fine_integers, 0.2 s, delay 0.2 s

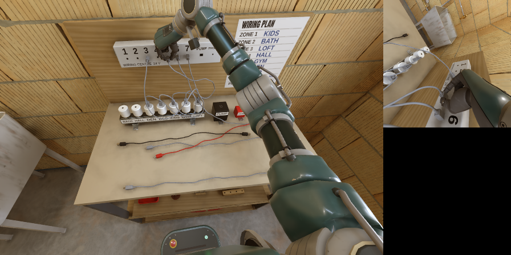R 728 -5 288, 46 0 -89, 1 100 0, 3, tips 16 33 124, 16 58 125, 6 45 65, -10 43 57, -22 42 52. Base. Head -9 52. Camera 128 -14 584, 60 -9 -79, -15 -99 0
72777,-489,28798,172,26639,13,343,1579,3291,12427,1639,5790,12544,615,4477,6487,-1025,4269,5733,-2204,4166,5199,0,0,0,-1516,9099

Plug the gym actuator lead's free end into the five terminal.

73212,-661,28782,196,26616,7,0,1551,4280,12133,1717,4801,12194,615,4477,6387,-1016,4277,5716,-2170,4163,5204,3,1,-1,-1528,9094
